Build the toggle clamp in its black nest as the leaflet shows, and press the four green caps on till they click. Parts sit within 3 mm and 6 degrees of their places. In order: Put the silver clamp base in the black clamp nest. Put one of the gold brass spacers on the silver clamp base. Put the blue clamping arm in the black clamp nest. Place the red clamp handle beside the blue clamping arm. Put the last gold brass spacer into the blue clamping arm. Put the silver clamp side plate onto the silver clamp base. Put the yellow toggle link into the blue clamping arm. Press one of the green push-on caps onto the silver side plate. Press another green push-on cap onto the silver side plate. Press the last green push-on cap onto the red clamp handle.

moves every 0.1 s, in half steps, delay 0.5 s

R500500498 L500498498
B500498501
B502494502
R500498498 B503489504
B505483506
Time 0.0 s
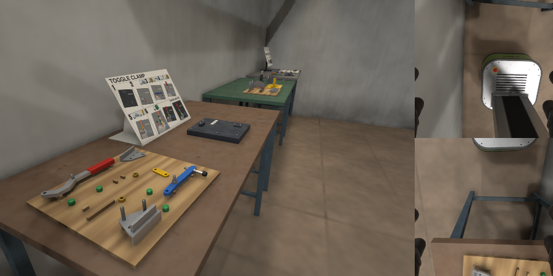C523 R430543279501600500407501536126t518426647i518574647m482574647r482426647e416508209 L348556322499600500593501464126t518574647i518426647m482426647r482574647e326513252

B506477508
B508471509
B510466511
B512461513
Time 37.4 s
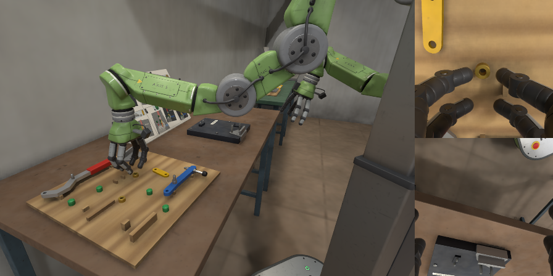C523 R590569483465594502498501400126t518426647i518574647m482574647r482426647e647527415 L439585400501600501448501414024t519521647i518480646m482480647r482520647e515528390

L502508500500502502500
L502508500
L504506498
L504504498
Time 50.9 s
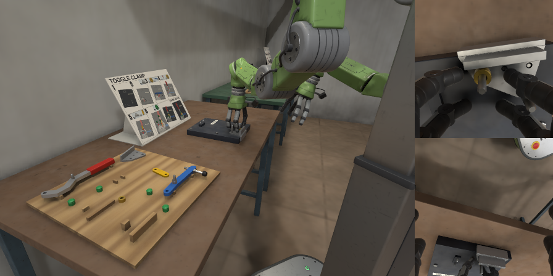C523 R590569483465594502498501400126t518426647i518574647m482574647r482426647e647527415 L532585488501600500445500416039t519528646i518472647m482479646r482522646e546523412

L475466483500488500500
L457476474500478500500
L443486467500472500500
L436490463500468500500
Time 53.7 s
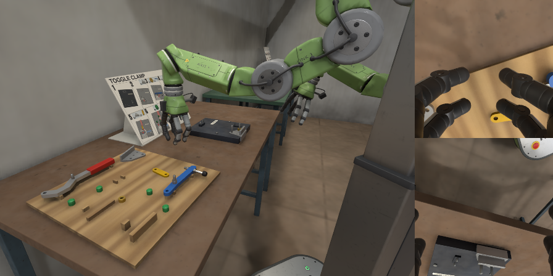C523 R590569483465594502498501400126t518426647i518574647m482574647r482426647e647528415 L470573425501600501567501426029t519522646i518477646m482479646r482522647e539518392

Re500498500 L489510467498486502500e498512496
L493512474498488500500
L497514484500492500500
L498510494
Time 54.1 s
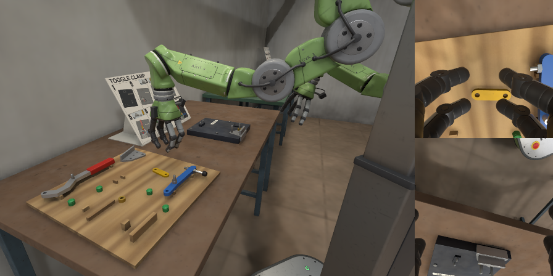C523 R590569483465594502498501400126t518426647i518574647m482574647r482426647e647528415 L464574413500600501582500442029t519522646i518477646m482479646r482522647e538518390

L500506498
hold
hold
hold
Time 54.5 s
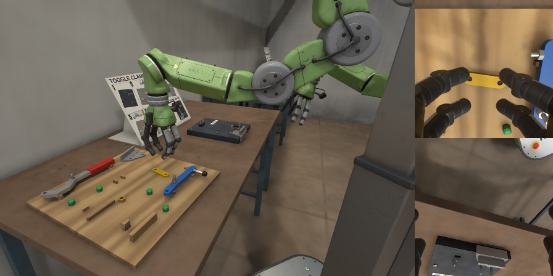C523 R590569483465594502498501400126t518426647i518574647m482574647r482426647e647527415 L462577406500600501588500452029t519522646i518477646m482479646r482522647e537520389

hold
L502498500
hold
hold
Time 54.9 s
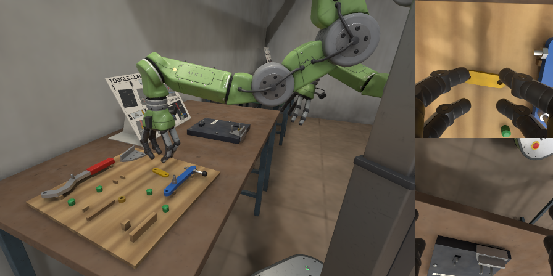C523 R590569483465594502498501400126t518426647i518574647m482574647r482426647e647527415 L461578405500600501588500453029t519522646i518477646m482479646r482522647e537521389

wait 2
L506502498
L510506494
L517510489
L523512485500498498500
L529512481
L533512479
L539510478
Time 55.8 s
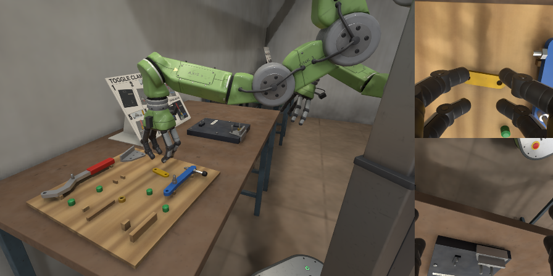C523 R590569483465594502498501400126t518426647i518574647m482574647r482426647e647527415 L462579405500600501588501453029t519522646i518477646m482479646r482522647e537521389

L543506478
L543502476
L541500478500502500500
L537498482500502502500
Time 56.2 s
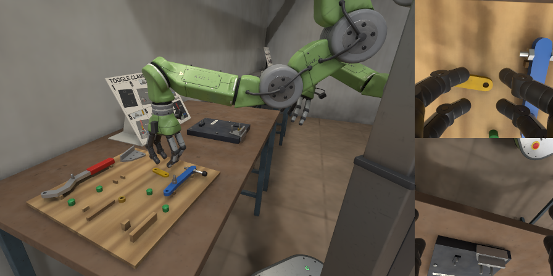C523 R590569483465594502498501400126t518426647i518574647m482574647r482426647e647527415 L467581402501600501589500454029t519522646i518477646m482479646r482522647e541522388

L531496485
L523496489498500500500
L512498493
hold
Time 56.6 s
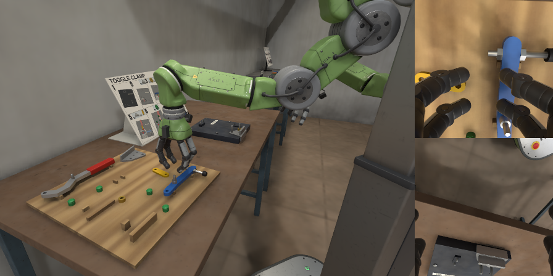C523 R590569483465594502498501400126t518426647i518574647m482574647r482426647e647527415 L475582397500600501589500454029t519522646i518477646m482479646r482522647e550522386

hold
hold
hold
L500500500
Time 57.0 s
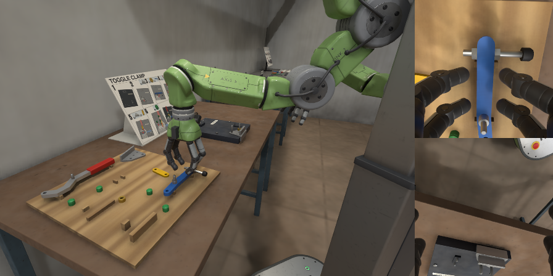C523 R590568483465594502498501400126t518426647i518574647m482574647r482426647e647527415 L481582394499600500588501453029t519522646i518477646m482479646r482522647e558522385

L500504500
L502508500
L502510500
L500512500
L500514498
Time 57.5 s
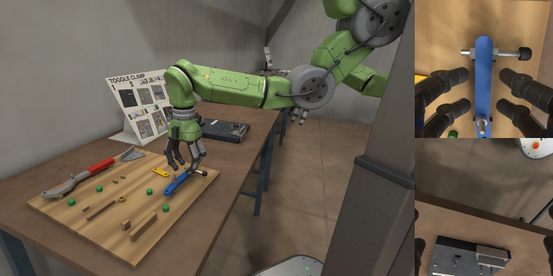C523 R590568483465594502498501400126t518426647i518574647m482574647r482426647e647527415 L481582394500600500588500453029t519522646i518477646m482479646r482522647e558521385

L500514498
L502514500
L502514500
L500510498
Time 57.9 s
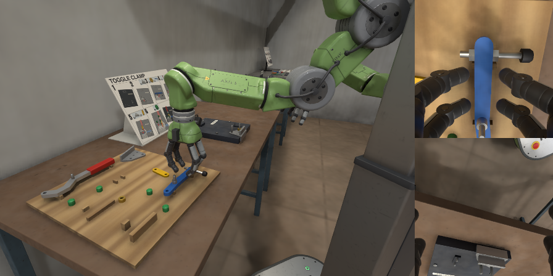C523 R590568483465594502498501400126t518426647i518574647m482574647r482426647e647527415 L481584394500600500588500453029t519522646i518477646m482479646r482522647e558522385

L500506498
L500504500
hold
hold
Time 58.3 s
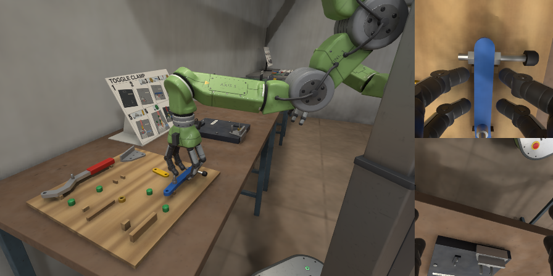C523 R590568483465594502498501400126t518426647i518574647m482574647r482426647e647527415 L481587394500600500588500453029t519522646i518477646m482479646r482522647e558523385

hold
Lt500495500i500504500m500504500r500494499
hold
Lt500495500i500504500
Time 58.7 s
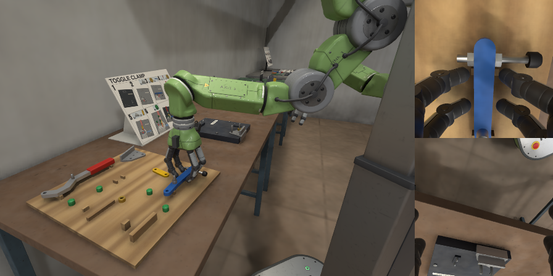C523 R590568483465594502498501400126t518426647i518574647m482574647r482426647e647527415 L481589394500600500588500453029t519522646i518477646m482479646r482522647e558524385

Lt500495500i500504500m500504500r500495500
Lt500495500i500504500m500504500r500501500
Lt499500500i500504500m500501500r500501500
Lt500495498i500506498m500506498r500493498
Lt500486494i500518492m500518492r500480492
Lt500477489i500529485m500529485r500469485
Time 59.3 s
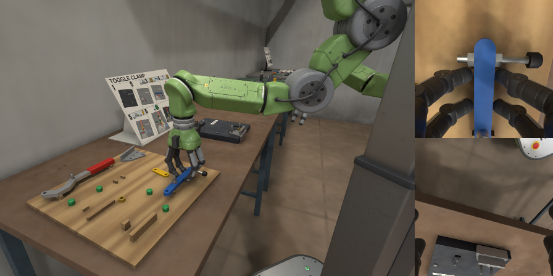C523 R590568483465594502498501400126t518426647i518574647m482574647r482426647e647527415 L481589394500600500588500453021t519518647i518481646m482482646r482517646e558524385

Lt500476488i500532483m500532483r500468483
hold
Li500532483
hold
hold
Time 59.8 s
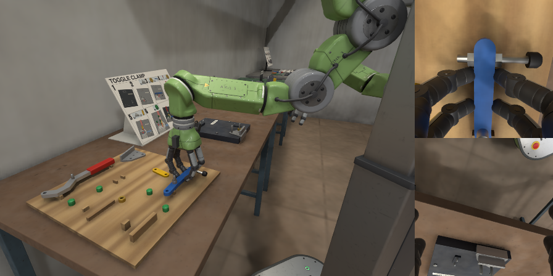C523 R590569483465594502498501400126t518426647i518574647m482574647r482426647e647527415 L481588394500600500588500453015t518515646i518484646m482484646r482515646e558524385

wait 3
L500496500
L500492500
L502488500
L502484498
L502482498
L502484498
L502484500
L502488498
L498492498
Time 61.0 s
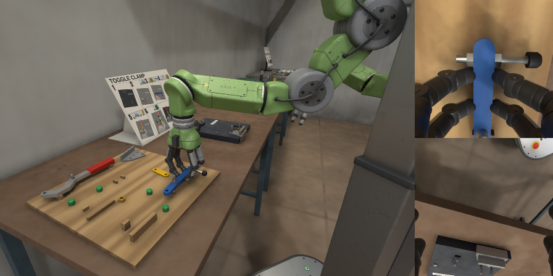C523 R590568483465594502498501400126t518426647i518574647m482574647r482426647e647527415 L481588394500600500588500453013t518514646i518484646m482485646r482514646e558523385

L498496500
hold
hold
hold
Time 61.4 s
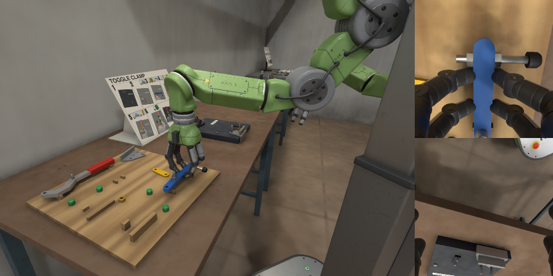C523 R590568483465594502498501400126t518426647i518574647m482574647r482426647e647527415 L481585394500600500588501453013t518514646i518484646m482485646r482514646e558522385

L502492498
L500488500
L496482500
L492480500
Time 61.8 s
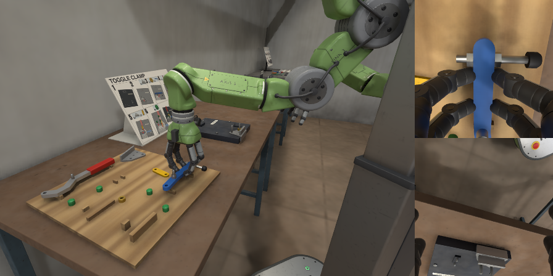C523 R590568483465594502498501400126t518426647i518574647m482574647r482426647e647527415 L481584394500600500588500453013t518514646i518484646m482485646r482514646e557522385

L484476501
L476472505
L469474511
L463476518
L459478528
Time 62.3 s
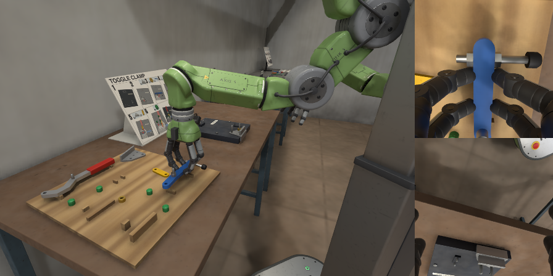C523 R590568483465594502498501400126t518426647i518574647m482574647r482426647e647527415 L480582394500600500588500453013t518514646i518484646m482485646r482514646e557521385

L456478540
L458478550
L461480558500498502500
L469482571
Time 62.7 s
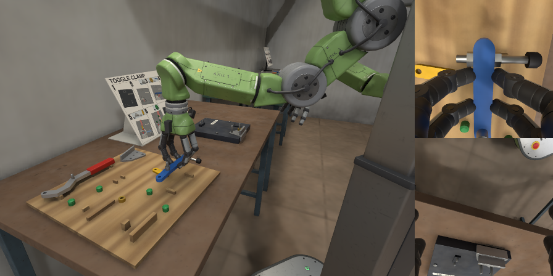C523 R590568483465594502498501400126t518426647i518574647m482574647r482426647e647527415 L475577395500600500588500453013t518514646i518484646m482485646r482514646e552520386

L476484579
L490486584
L504488588502498500500
L518492587
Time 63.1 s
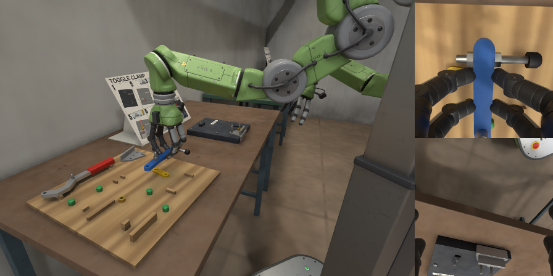C523 R590568483465594502498501400126t518426647i518574647m482574647r482426647e647527415 L466574404500600500588500453013t518514646i518484646m482485646r482514646e542518388

L526494581
L537496576e503500518
L545496572e509502516
L551498568500498500500e511500515
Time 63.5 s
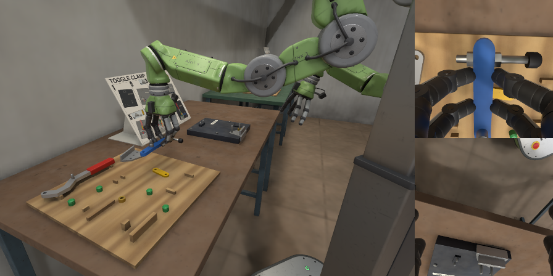C523 R590569483465594502498501400126t518426647i518574647m482574647r482426647e647527415 L461571420500600500589500454013t518514646i518484646m482485646r482514646e533515393

L555500569
L555500569502498500500
L555500565
L555498563
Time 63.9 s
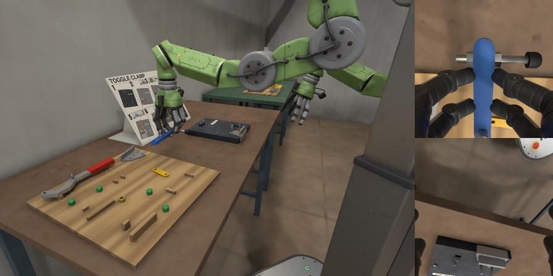C523 R590569483465594502498501400126t518426647i518574647m482574647r482426647e647528415 L466570437500600500589500455013t518514646i518484646m482485646r482514646e532514398

L557496563
L557496563500498500500
L559498563
L561496561
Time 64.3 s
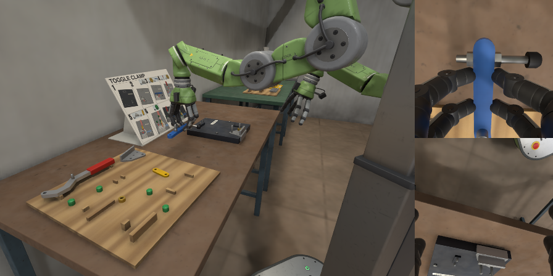C523 R590569483465594502498501400126t518426647i518574647m482574647r482426647e647528415 L476571452499600500590501456013t518514646i518484646m482485646r482514646e534514401

L563496559
L564496555502498498500
L566496553
L566496553
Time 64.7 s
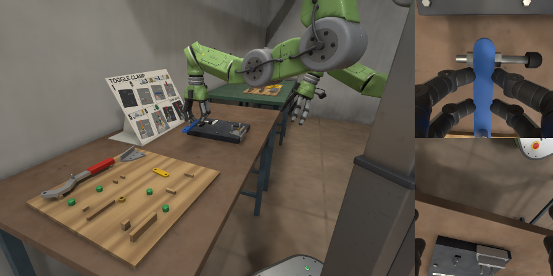C523 R590569483465594502498501400126t518426647i518574647m482574647r482426647e647528415 L488571466499600500590501456013t518514646i518484646m482485646r482514646e536513405

Re500498500 L566498553e511500533
L564496549500498500500
L562496545
L560496539
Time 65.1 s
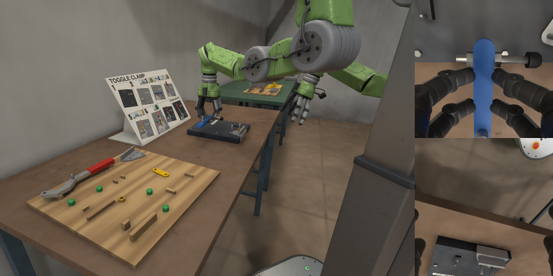C523 R590569483465594502498501400126t518426647i518574647m482574647r482426647e647528415 L501571479499600500590501457013t518514646i518484646m482485646r482514646e538511411

L557496533
L551496526
L547498522
L541504518
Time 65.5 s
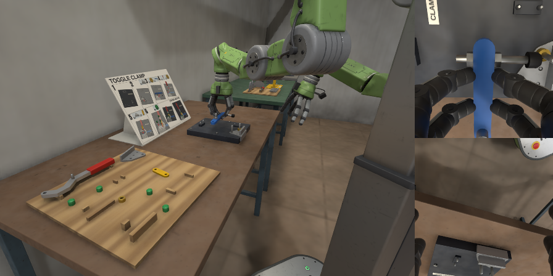C523 R590569483465594502498501400126t518426647i518574647m482574647r482426647e648527415 L515571490499600500591500458013t518514646i518484646m482485646r482514646e540510417

L535504516
L524508511
L514510507
L506510500
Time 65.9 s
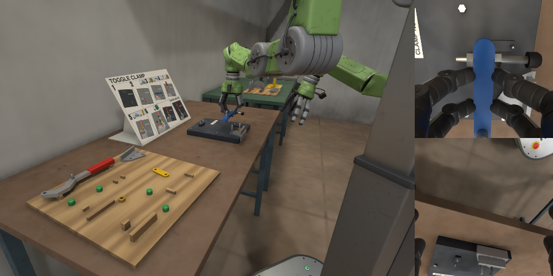C523 R590569483465594502498501400126t518426647i518574647m482574647r482426647e648527415 L526571498499600500591501459013t518514646i518484646m482485646r482514646e543509422

L504506498
hold
hold
hold
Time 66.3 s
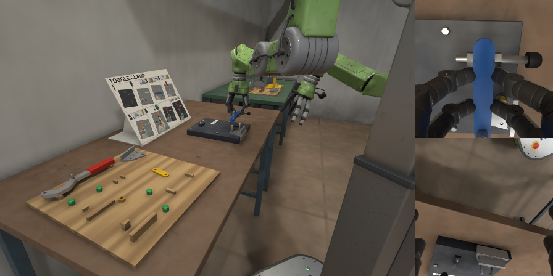C523 R590569483465594502498501400126t518426647i518574647m482574647r482426647e648527415 L534573501499600500591501458013t518514646i518484646m482485646r482514646e546508425

hold
hold
L498498498
hold
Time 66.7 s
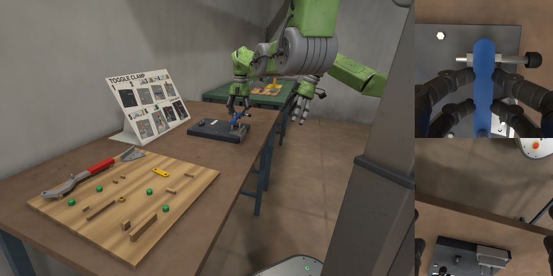C523 R590569483465594502498501400126t518426647i518574647m482574647r482426647e648527415 L535575502500600500591500459013t518514646i518484646m482485646r482514646e546509426

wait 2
L502496496
L502498496t500478489i499532482m499531483r499469482
L502502496
L500504494
L500504494
hold
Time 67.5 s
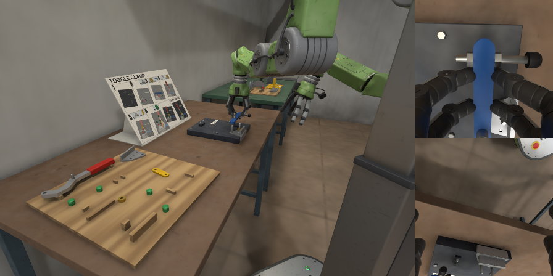C523 R590569483465594502498501400126t518426647i518574647m482574647r482426647e648527415 L534575502500600500591500459013t518514646i518484646m482485646r482514646e546509426

hold
L500498498
hold
hold
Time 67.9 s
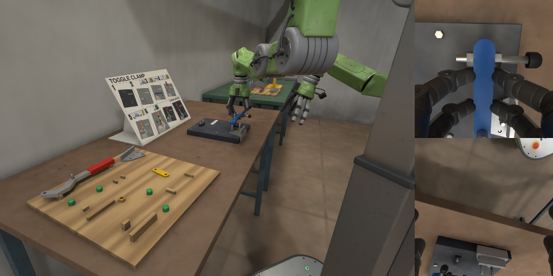C523 R590569483465594502498501400126t518426647i518574647m482574647r482426647e648527415 L535576501500600500591500459013t518514646i518485646m482485646r482514646e546509425

hold
hold
hold
L500498498
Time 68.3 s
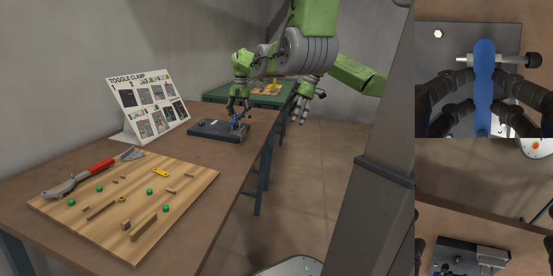C523 R590569483465594502498501400126t518426647i518574647m482574647r482426647e648527415 L535576501500600500591500458013t518514646i518485646m482485646r482514646e546510425

L500500498
L502500498
L502500498
L502500498
L500502498
L500502498
L500502498
L500502498
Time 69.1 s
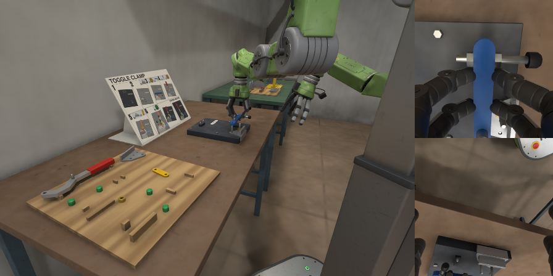C523 R590569483465594502498501400126t518426647i518574647m482574647r482426647e648527415 L535577501500600500591500459013t518514646i518485646m482485646r482514646e546510425

L502504498
L502506498
L500508498
L500508498
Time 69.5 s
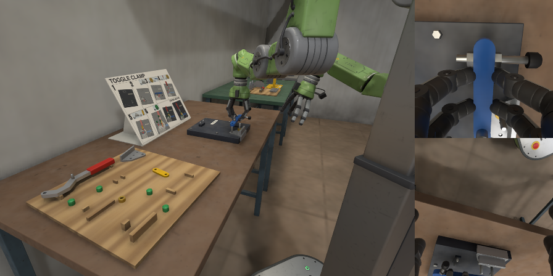C523 R590569483465594502498501400126t518426647i518574647m482574647r482426647e648527415 L535578501500600500591500458013t518514646i518485646m482485646r482514646e546510425

L500506498
L500506498
L500506498
L500506498
